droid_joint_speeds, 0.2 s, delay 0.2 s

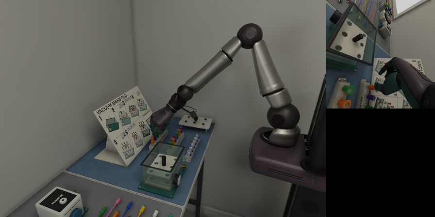R joints 17 32 31 108 44 12 -115, 568 137 135, 38 -15 -91, 34 94 -1, 13, tips 15 26 124, 15 67 126, 6 43 73, -10 41 65, -21 39 59. Torso joints 721. Base. Camera 112 912 643, 44 -81 -39, -88 -48 -1

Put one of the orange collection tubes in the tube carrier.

[0.11, 0.33, 0.14, -0.11, -0.09, -0.24, -0.06, 0.86, 0.000, 0.000, 0.000, 0.000, 0.000, 0.000, 0.000, 0.000, 0.000, 0.000, 0.000, 0.000, 0.000, 0.000, 0.000, 0.000, 0.000, 0.000, 0.00]
